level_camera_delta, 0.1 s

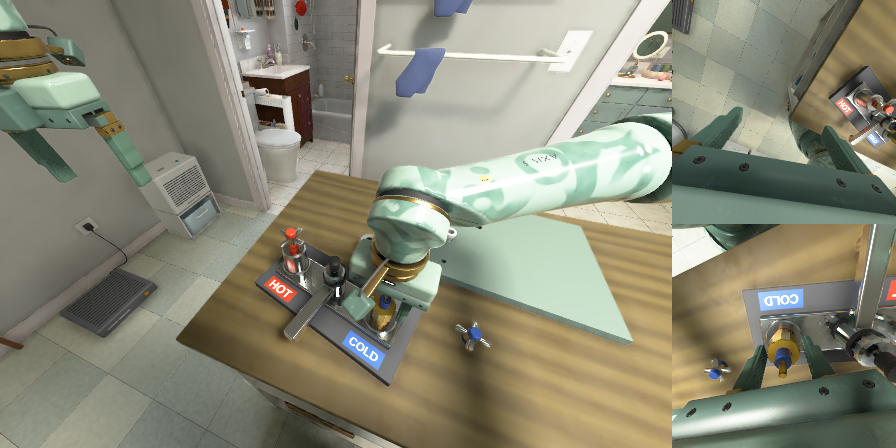R 79 355 178, 1 100 0, -89 1 45, 49. L -339 169 285, 0 100 0, 100 0 -8, 110. Base. Camera 442, 0 69 73, 100 0 0

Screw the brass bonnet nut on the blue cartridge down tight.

R500499500499446500500 L500500500 B500500500
